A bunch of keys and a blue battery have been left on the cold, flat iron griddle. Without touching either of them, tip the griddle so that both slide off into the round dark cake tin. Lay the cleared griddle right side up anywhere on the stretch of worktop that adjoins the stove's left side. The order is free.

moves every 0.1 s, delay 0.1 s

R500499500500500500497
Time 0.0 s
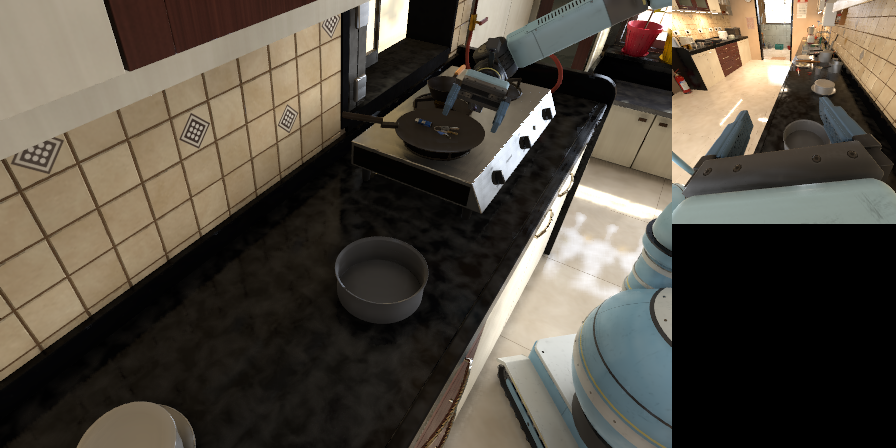C540 R569610467457517411410482540094e686545489

R500499501501499500500
R499500502502499501494
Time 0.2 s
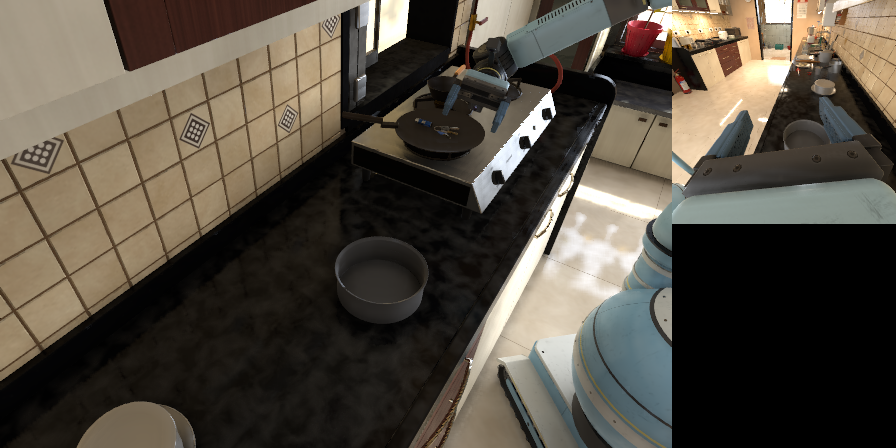C540 R569610467457517411410482540091e686545489

R498500505504497502500
R497501509507495503500
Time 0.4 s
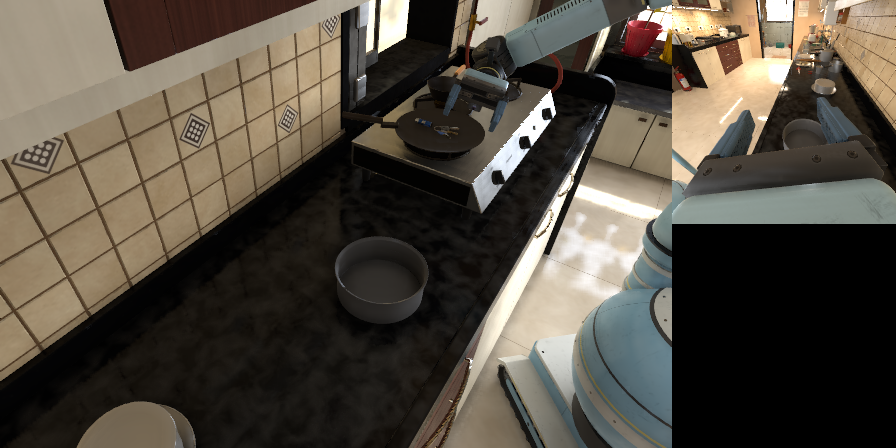C540 R569610468458518411410480539088e686545489

R496502513510493505500
R496502516512492506495
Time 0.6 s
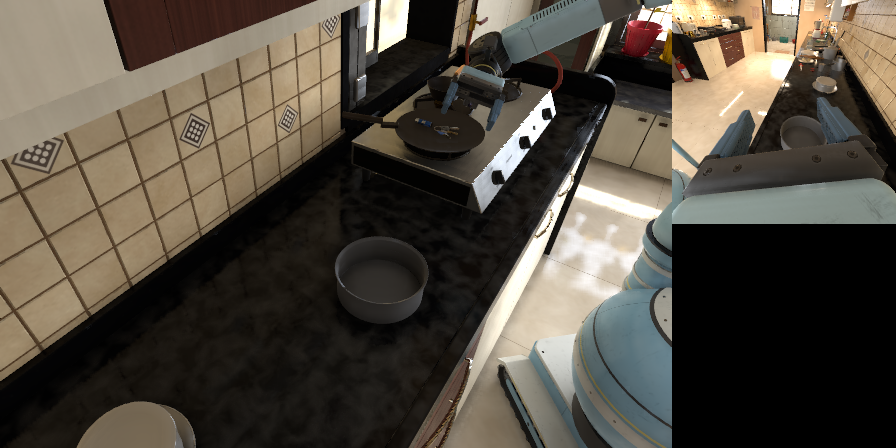C540 R568611470461522411409476533088e684546490

R494503519514491506500
R494504520515490507497
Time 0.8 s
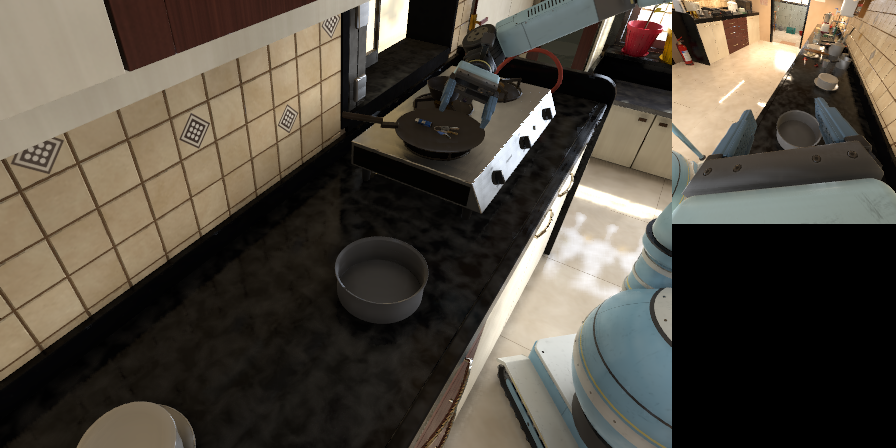C540 R567611474466529411408469525083e682547491

R494504520515490507500
R494504521515490507497
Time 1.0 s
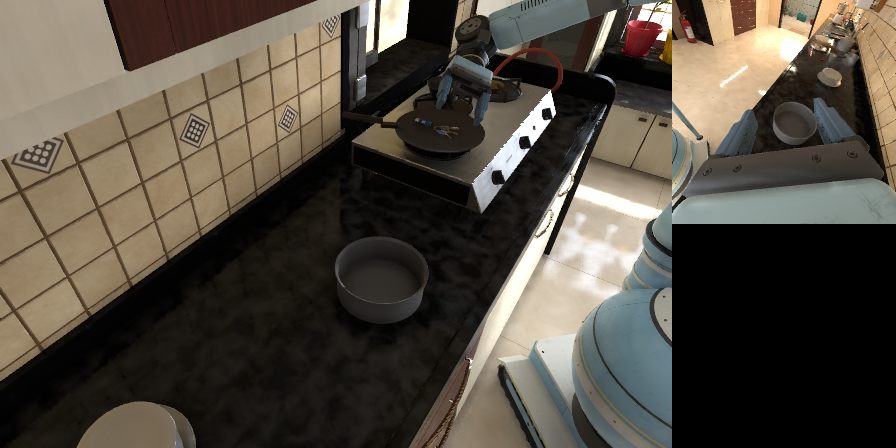C540 R566612478471537412409462514080e680548493

R493505521515489507500
R493505521515490507497
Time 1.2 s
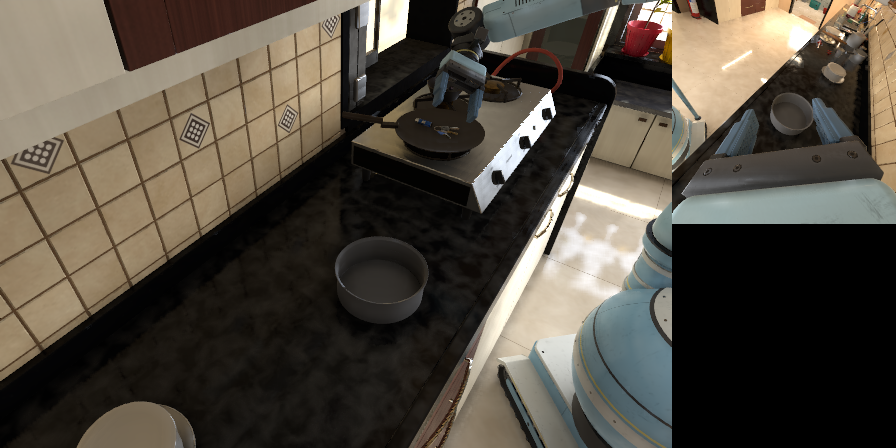C540 R565614483475546415410457503077e677549494

R493506521515490507500
R494506521515490507497
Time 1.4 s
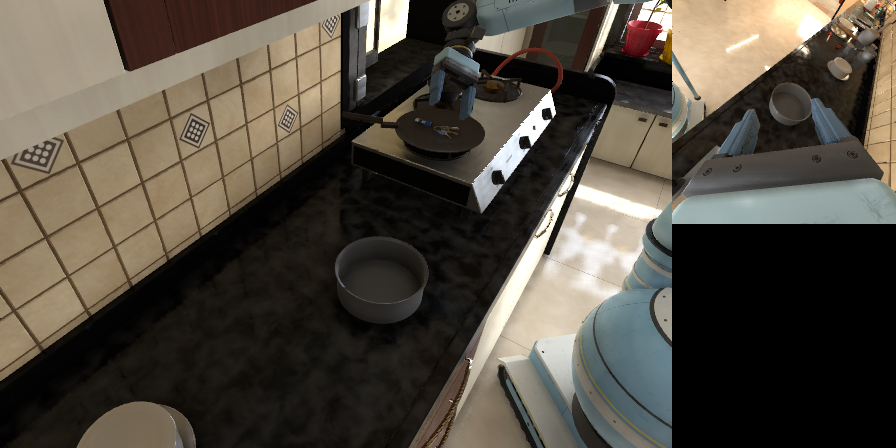C540 R563615488479554418413452491074e675551495

R493507521515490506500
R493506521515490507500
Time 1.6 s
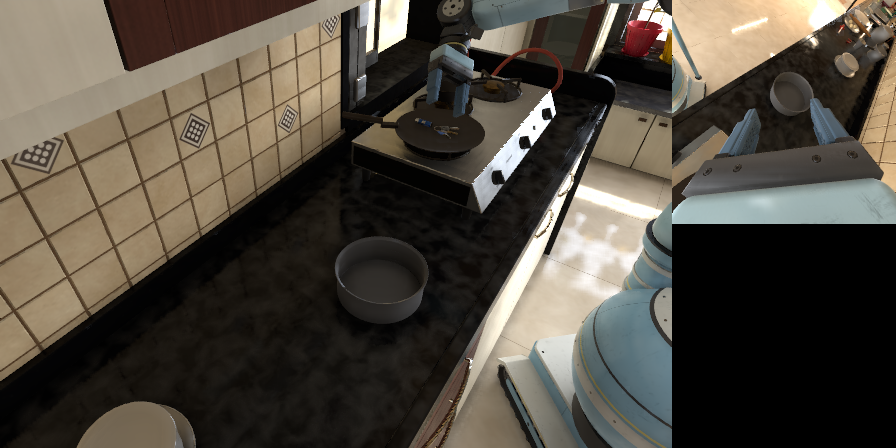C540 R562617492482562423416450479071e672552496

R492507522515490507500
R492508522515490507495
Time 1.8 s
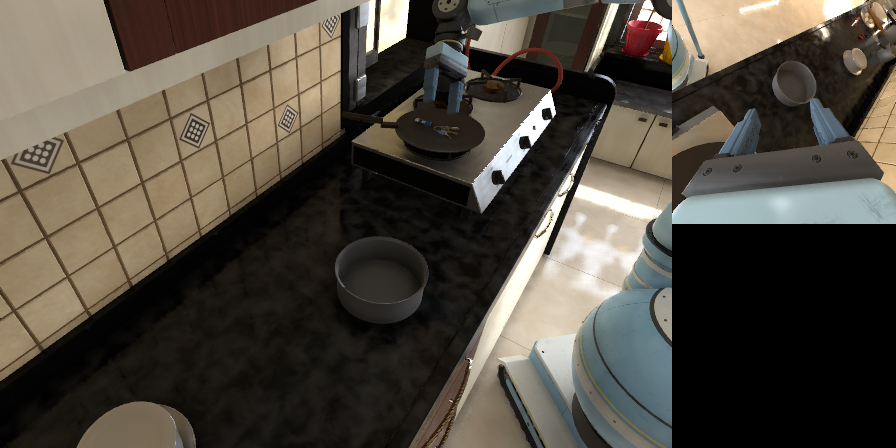C540 R560618497484569429421449467071e670554497

R492508522515490507500e490505498
R493507522515490507497
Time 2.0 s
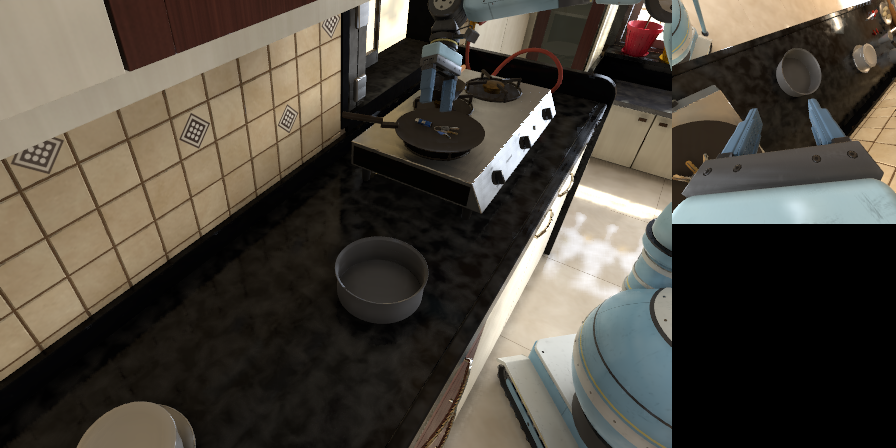C540 R559620502486576436426449456066e668555497

R492509522515490507500
R492510523515490507497
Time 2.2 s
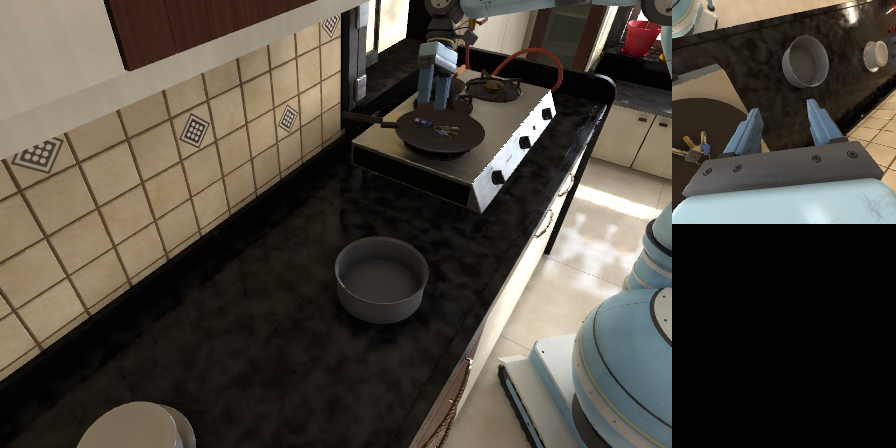C540 R557622507487582444433451445063e666556497

R492510523515490507500
R492509523515490507497
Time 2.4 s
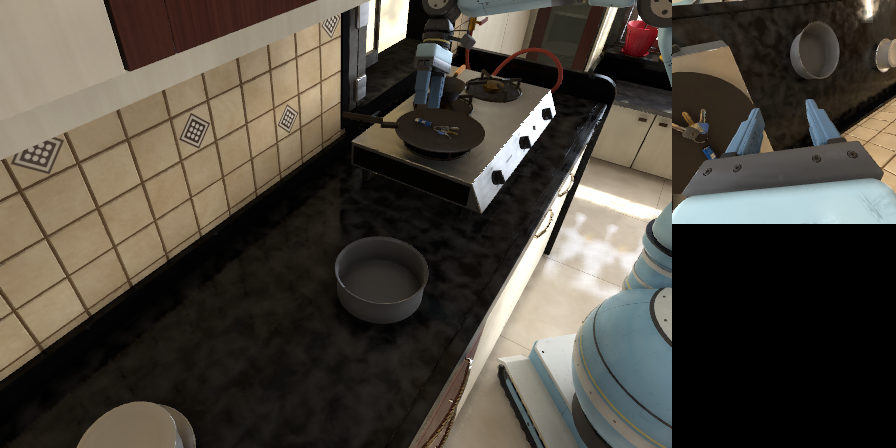C540 R555625512486587452440454435060e665557497

R491509523515490507500
R491511523515490507497
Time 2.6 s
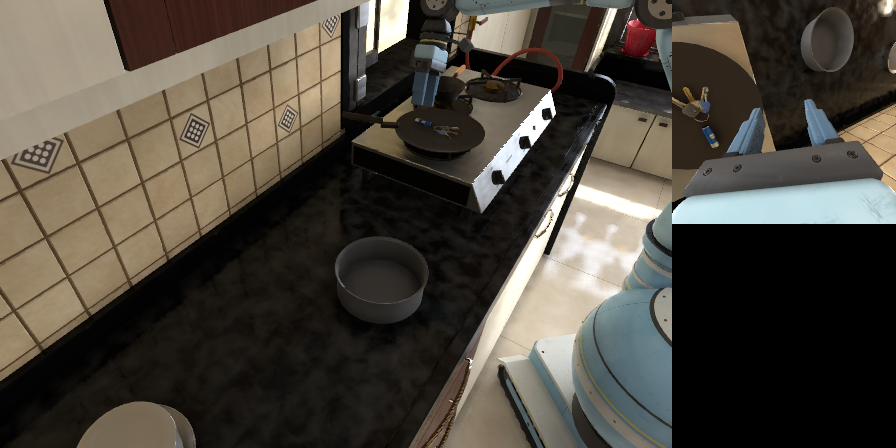C540 R553627517485591461447459426057e664557497

R491511522515490507500
R491511522516490507500
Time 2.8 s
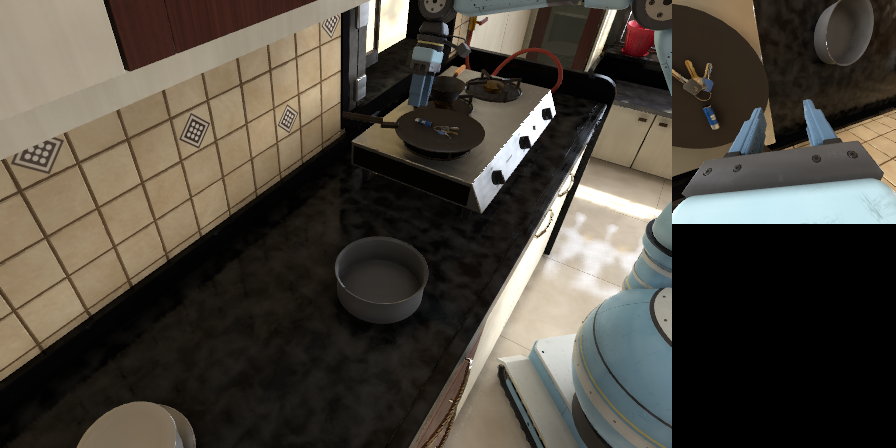C540 R552629522483594470455465418054e663558497

R491511522516490507500
R491511523515490507496
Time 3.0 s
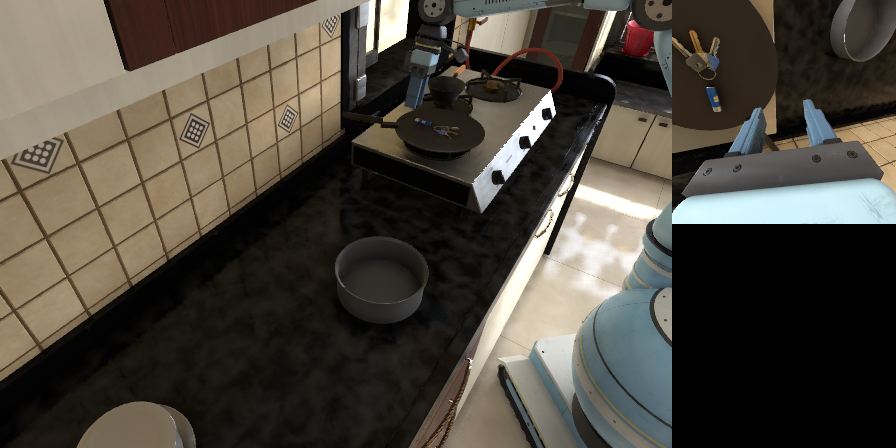C540 R550632527480596479463473411054e662558496

R491511523515490507500
R491511522515491507500
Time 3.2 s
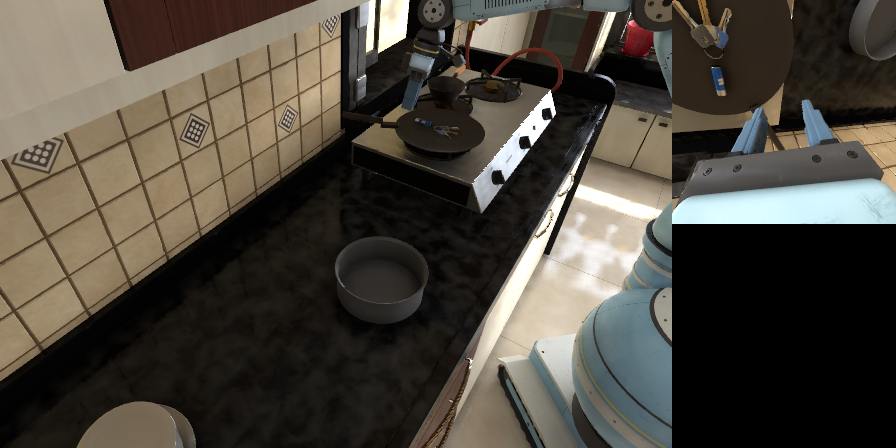C540 R548635532477596488471481406050e662558496

R492509519513492506500
R494507517511493505500
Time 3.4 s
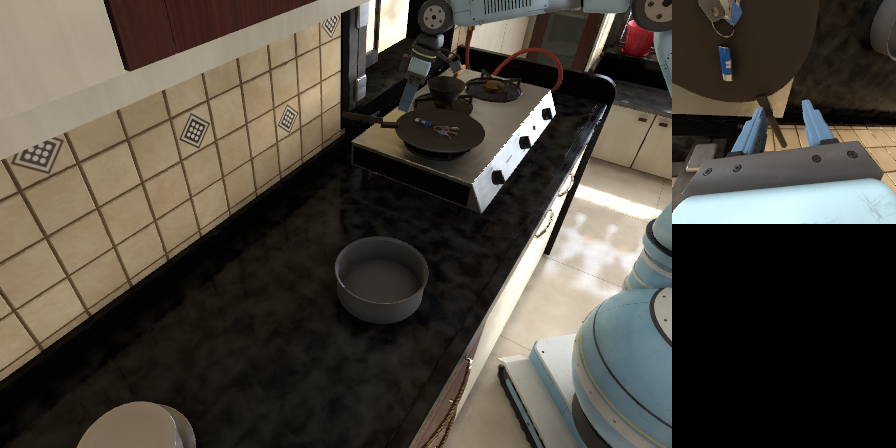C540 R546637536473596496478490403050e662558496

R496505512508495504500e499500496
R497502507505497503500
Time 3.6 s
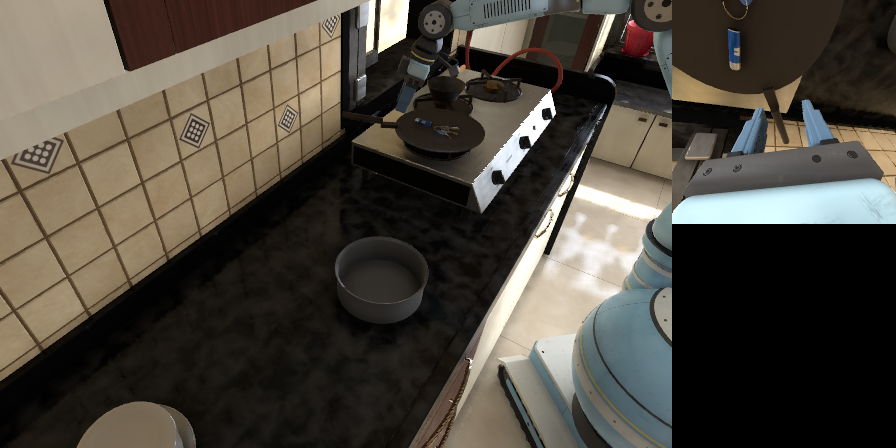C540 R545639540470595502483497401050e662558496

R498500503503498501500
hold
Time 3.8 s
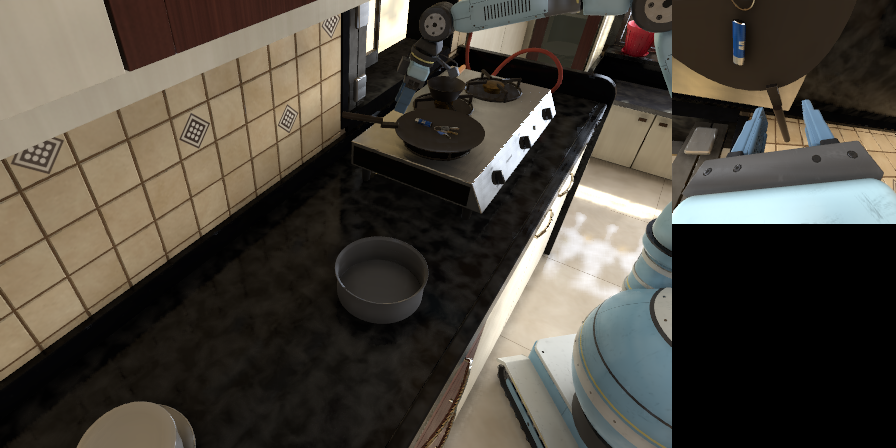C540 R544640541468595504485499401050e662558495

hold
hold
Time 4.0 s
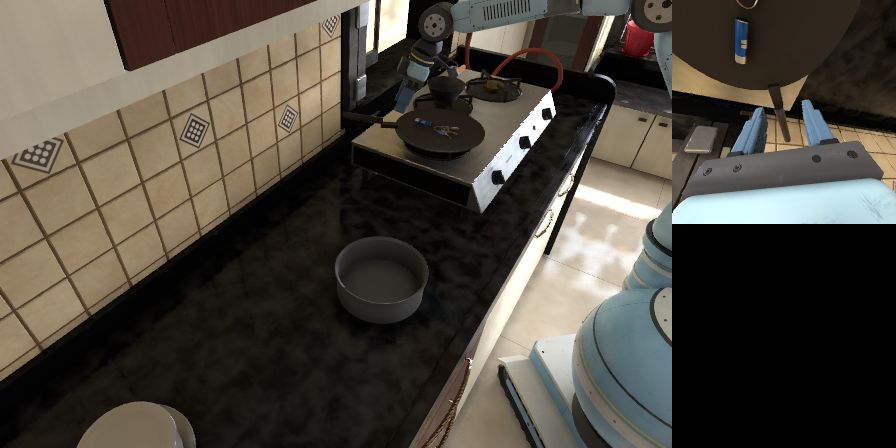C540 R544640541468595505486500401050e662558495

hold
hold
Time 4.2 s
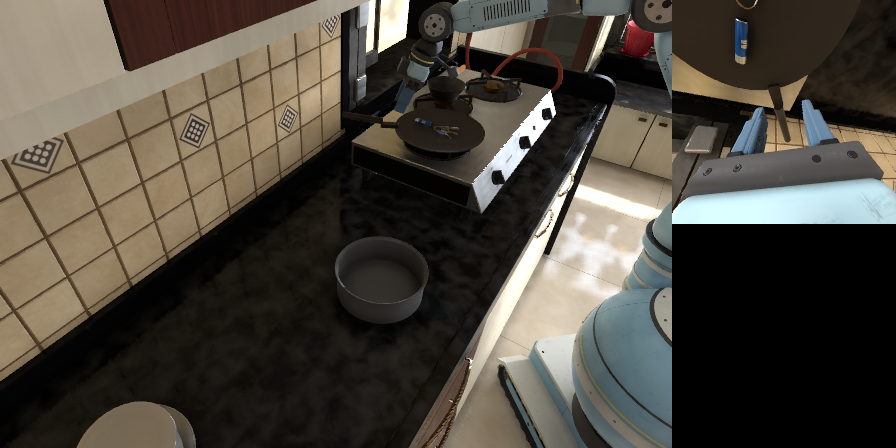C540 R544640541468595505486500401050e662558495

R500498499
hold
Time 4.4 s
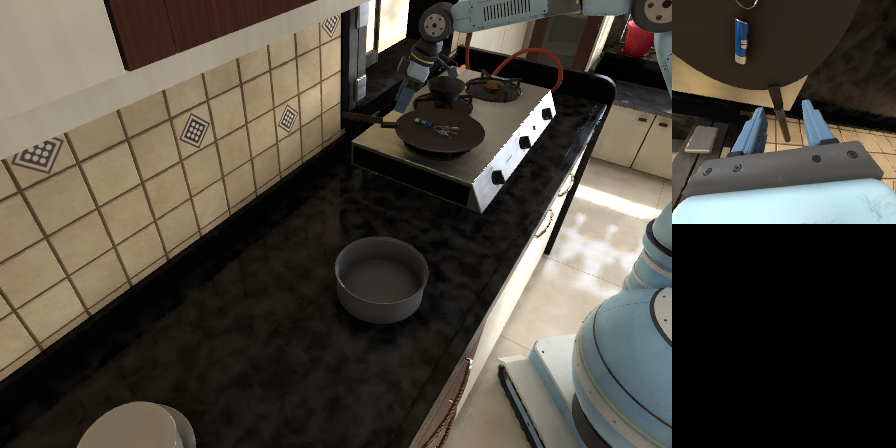C540 R544640541468595505486500401050e662558495

R500498499
hold
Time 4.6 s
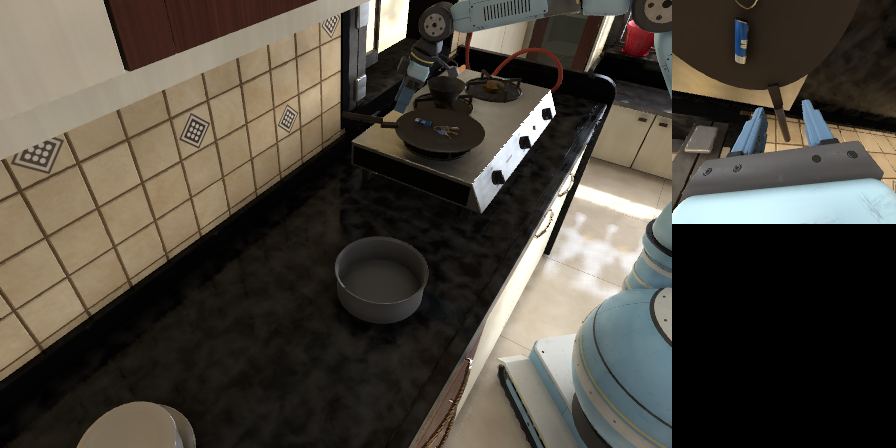C540 R544640541468595505486500401050e662558495

hold
R499502501500500500497
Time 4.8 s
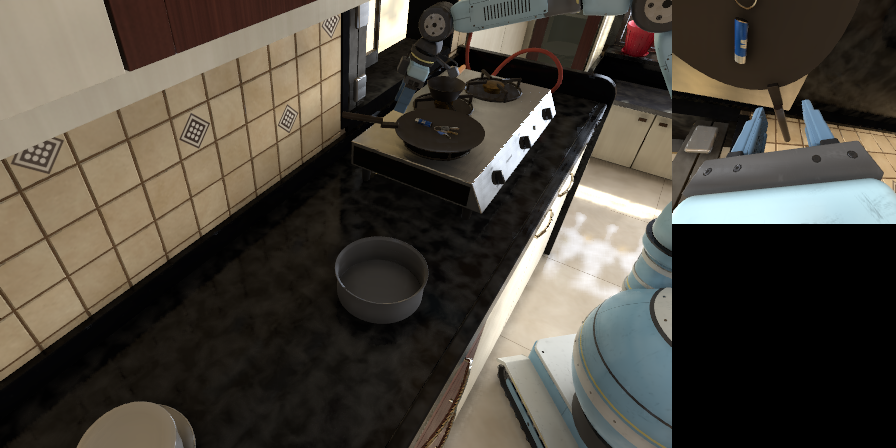C540 R544639541468595505486500401050e662558495

R497507503
R494514506500500501500
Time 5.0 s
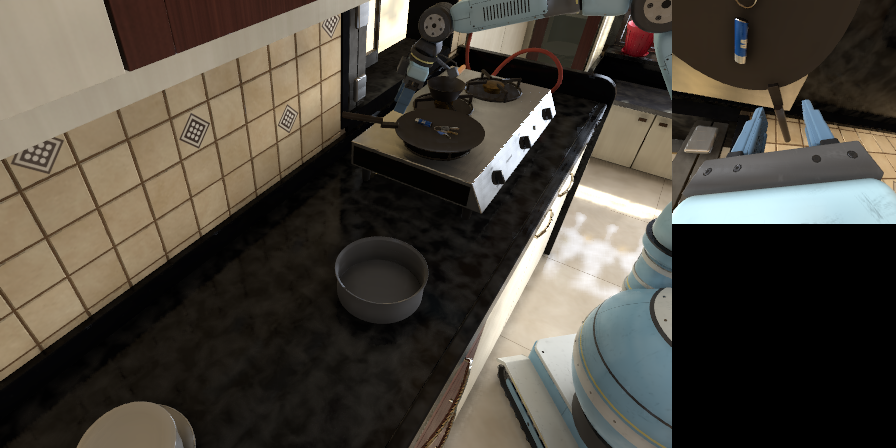C540 R544640542468595505486500401047e661559495

R491520508500500501490
R490524508
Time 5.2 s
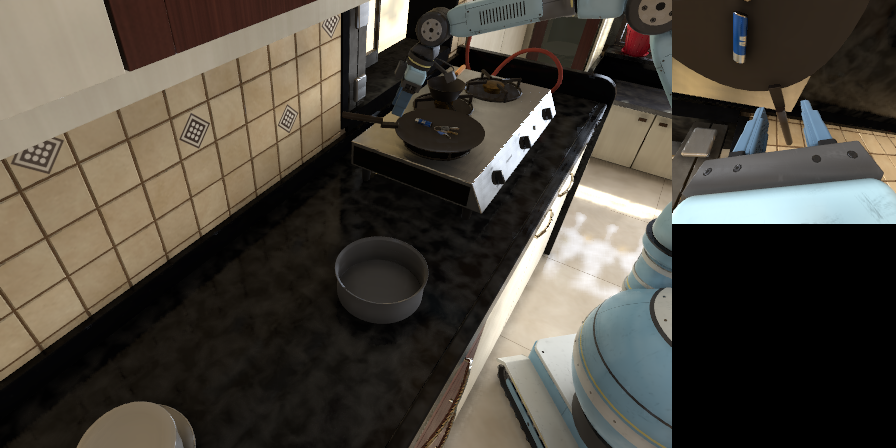C540 R542644543467594505486500401043e660560496

R490523507
R492518505
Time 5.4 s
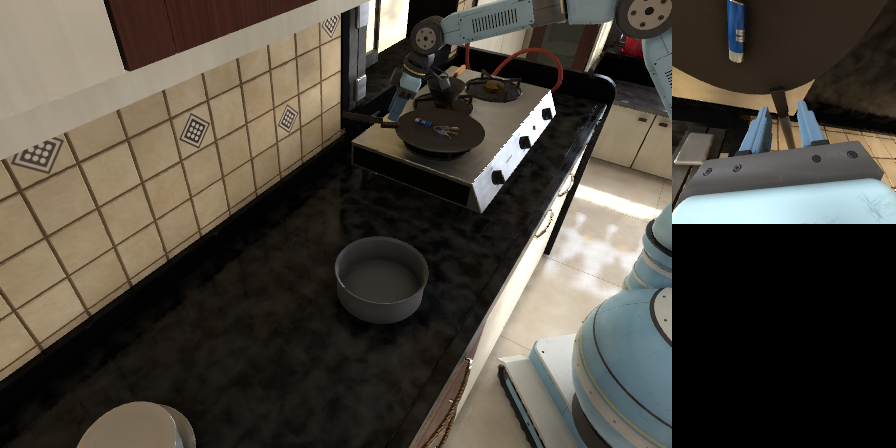C540 R540649545468594505486500401037e657562498

R494515502
R497510500
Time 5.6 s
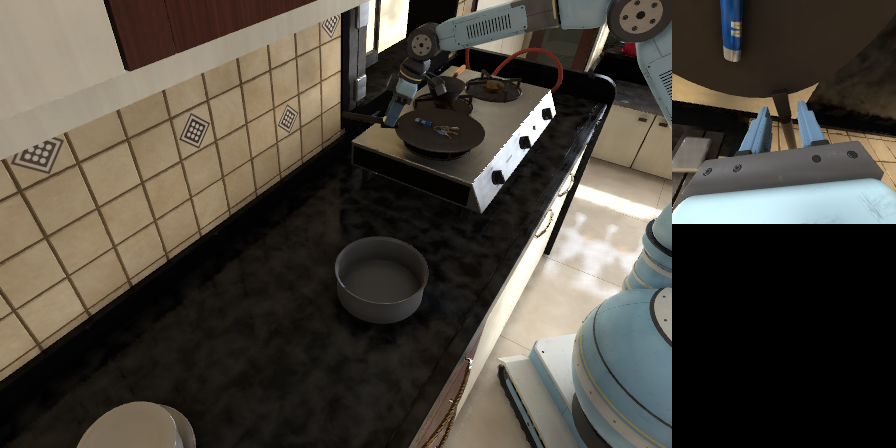C540 R538653546468595505486500401037e654565499

R498506500
hold
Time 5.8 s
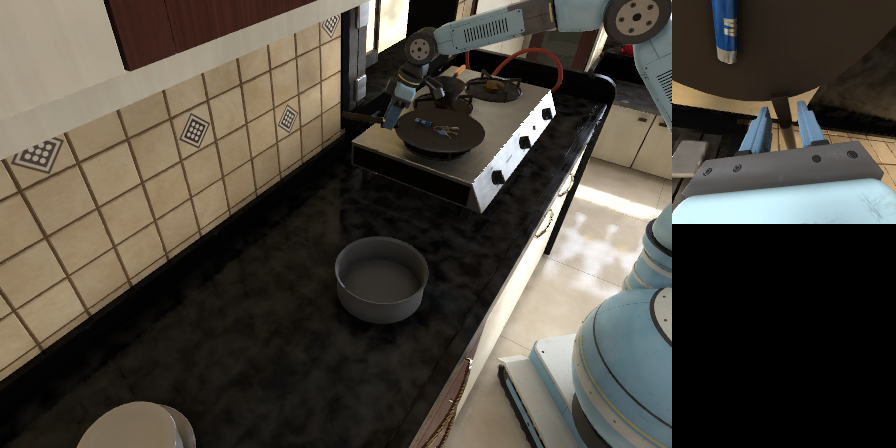C540 R538656546468594505486500401037e653566500

hold
R500498499500500500481
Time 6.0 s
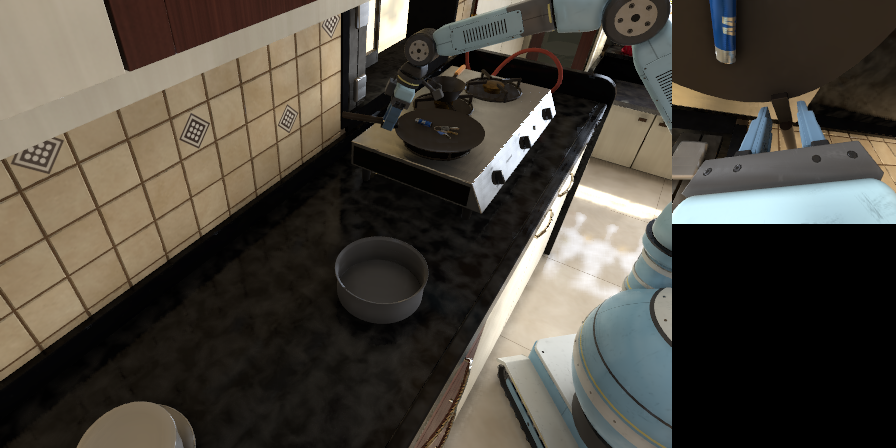C540 R537656546468594505486500401037e653566500

hold
hold
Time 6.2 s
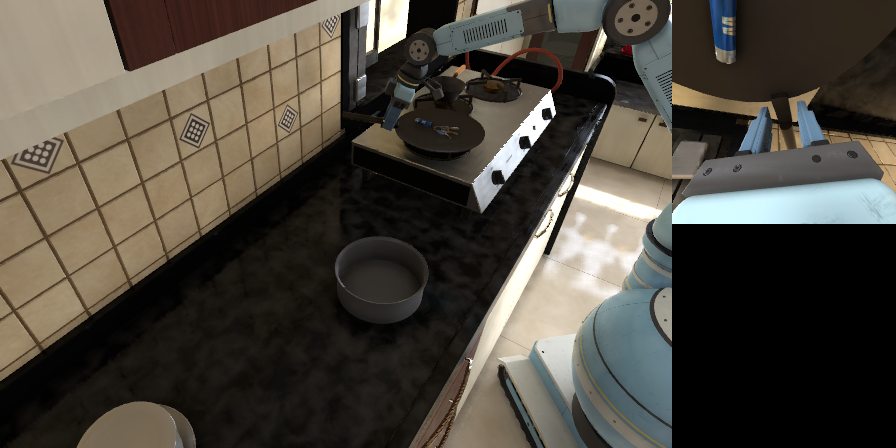C540 R537656546468594505486500401037e653566500

hold
R501499500
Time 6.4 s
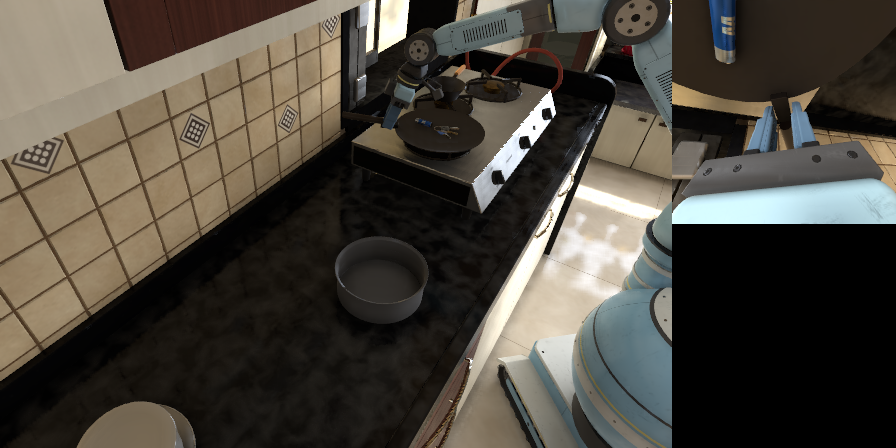C540 R537656546468594505486500401020e653566500

hold
R501499499
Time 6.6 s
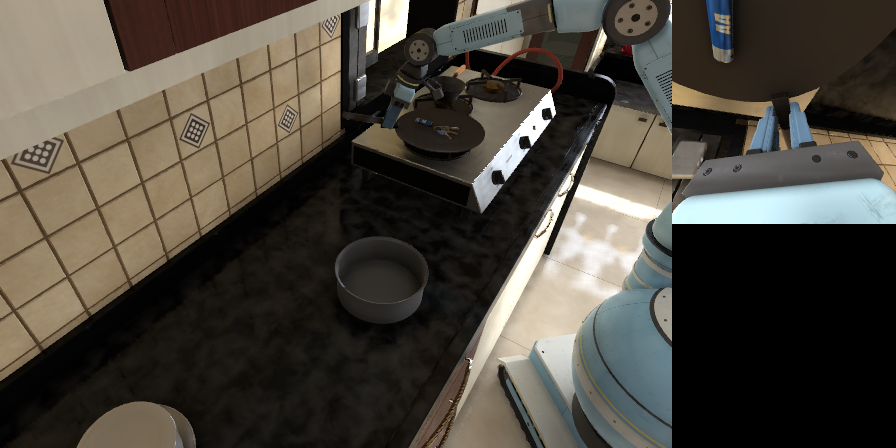C540 R537656546467594505486500401020e653566500

R500499497500498499500
R500499494500496498500
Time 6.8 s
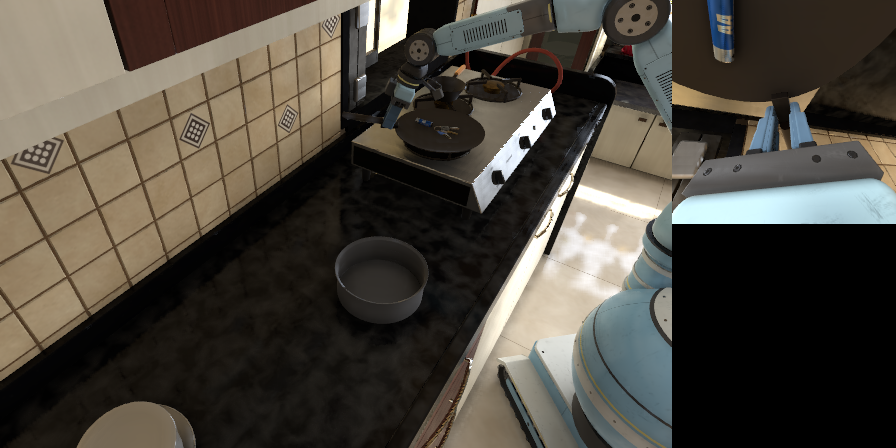C540 R537656546468594504486500401020e653566500

R500499489500492497500
R500499483500488495500
